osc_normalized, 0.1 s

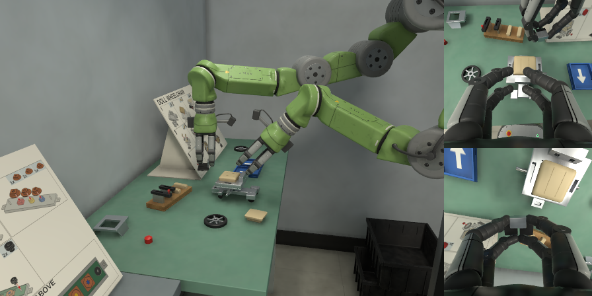R 626 27 891, 0 -1 -100, -32 95 -1, 22, tips 18 -19 147, 18 20 146, -18 6 142, -18 -6 142. L 484 75 910, 68 4 -74, 5 -100 -1, 15, tips 18 16 147, 18 -15 147, -18 -16 147, -18 16 147. Base. Camera 233 976 1245, 32 -90 -29, -94 -34 -1

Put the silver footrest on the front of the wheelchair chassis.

[-0.053, 0.066, -0.043, 0.002, 0.000, -0.114, 0.88, 0.000, 0.000, 0.000, 0.000, 0.000, 0.000, 0.000, 0.000, 0.000, 0.000, 0.000, 0.000, -0.005, -0.017, -0.049, 0.001, -0.009, -0.010, 0.76, 0.000, 0.000, 0.000, 0.000, 0.000, 0.000, 0.000, 0.000, 0.000, 0.000, 0.000, 0.000, 0.000, 0.000, 0.000]
